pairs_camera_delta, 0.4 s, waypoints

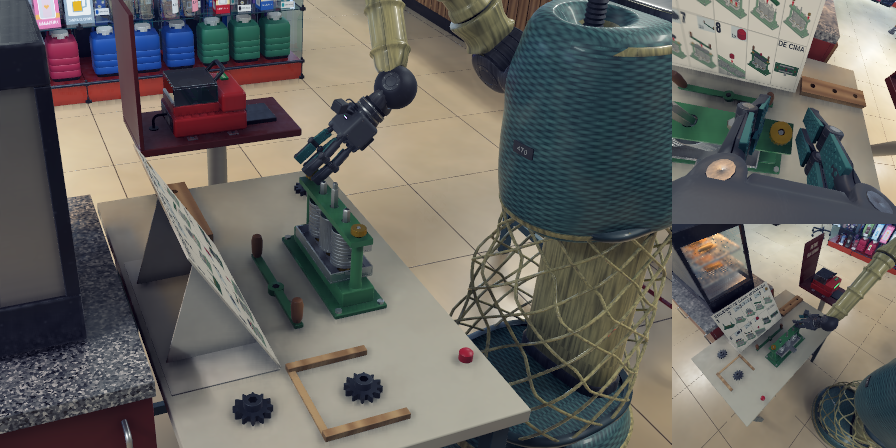R -49 -120 1708, -73 67 13, -31 -50 81, 46. Base. Camera 969, 4 -86 -51

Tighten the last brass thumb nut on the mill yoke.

position x=+0 y=-3 z=-1 rotation rx=+0.4 ry=-0.7 rz=-0.8 grip=+3
